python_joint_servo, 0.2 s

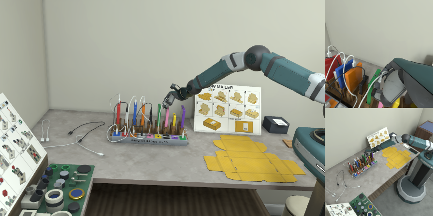R joints 53 68 63 -1 45, 562 -614 180, 55 -2 -84, 4 -100 4, 1, tips 18 35 107, 18 59 108, 7 44 68. Torso joints 767. Base. Camera 695 742 707, -9 -93 -37, -99 6 10
arm.servo_j([0.929, 1.182, 1.095, -0.010, 0.794])
arm.gripper.move(0.001)
arm.move_thumb(0.018, 0.035, 0.107)
arm.move_index(0.018, 0.059, 0.108)
arm.move_middle(0.007, 0.044, 0.068)
torso.move(0.767)
base.move(0.000, 0.000, 0.000)

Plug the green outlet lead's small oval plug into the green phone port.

arm.servo_j([0.912, 1.178, 1.027, 0.114, 0.745])
arm.gripper.move(0.000)
arm.move_thumb(0.019, 0.039, 0.106)
arm.move_index(0.019, 0.054, 0.106)
arm.move_middle(0.007, 0.045, 0.067)
